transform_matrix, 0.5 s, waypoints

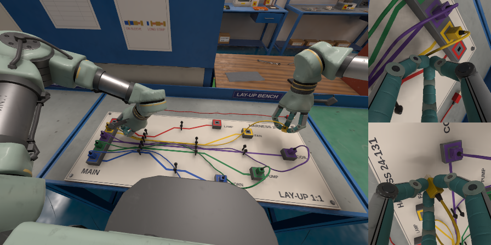R 477 -340 931, -19 -12 -97, -76 65 7, 11, tips 0 -11 144, 15 6 145, -13 5 145. L 440 286 889, 9 64 -76, 11 75 65, 0, tips 0 7 147, 7 -4 147, -6 -4 147. Base. Camera 103 8 1341, 66 7 -75, 10 -99 0
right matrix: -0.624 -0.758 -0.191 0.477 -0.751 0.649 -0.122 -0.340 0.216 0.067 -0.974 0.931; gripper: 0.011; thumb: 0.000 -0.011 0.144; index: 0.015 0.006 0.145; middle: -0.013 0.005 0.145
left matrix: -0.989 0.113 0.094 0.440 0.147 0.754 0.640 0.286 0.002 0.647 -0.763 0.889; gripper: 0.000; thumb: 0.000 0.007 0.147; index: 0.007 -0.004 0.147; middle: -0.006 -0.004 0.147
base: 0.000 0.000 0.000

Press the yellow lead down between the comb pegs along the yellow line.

right matrix: -0.144 -0.877 -0.458 0.490 -0.989 0.147 0.028 -0.268 0.043 0.457 -0.889 0.931; gripper: 0.000; thumb: 0.000 -0.011 0.145; index: -0.004 0.003 0.136; middle: 0.007 0.003 0.135
left matrix: -0.989 0.111 0.095 0.442 0.146 0.753 0.641 0.288 0.000 0.648 -0.761 0.863; gripper: 0.009; thumb: 0.000 -0.008 0.139; index: -0.011 0.007 0.135; middle: 0.014 0.008 0.134
base: 0.000 0.000 0.001
